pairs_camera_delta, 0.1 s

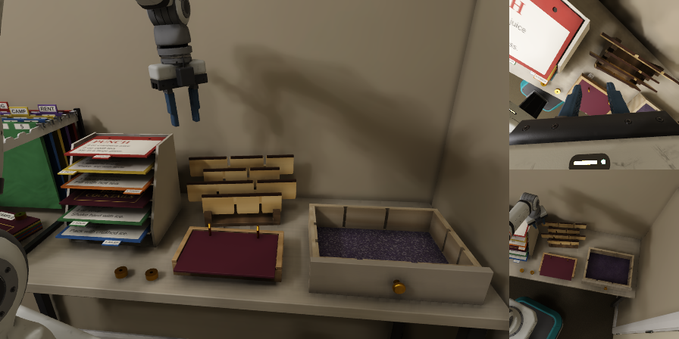R -156 -116 738, 6 91 42, 81 -29 51, 40. Camera 459, -2 -92 -39

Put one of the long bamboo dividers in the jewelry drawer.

position x=+43 y=+12 z=+36 rotation rx=+0.5 ry=-15.9 rz=-7.3 grip=-15
